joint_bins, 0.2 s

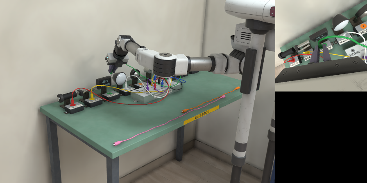R joints -68 91 87 87 -83 -59 -6, 887 218 175, 57 -8 -82, -23 -97 -7, 12. Torso joints 668. Base. Camera -478 1283 732, 68 -63 -37, -67 -74 1

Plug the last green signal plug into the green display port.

132 110 133 114 127 144 142 1 130 128 128 128
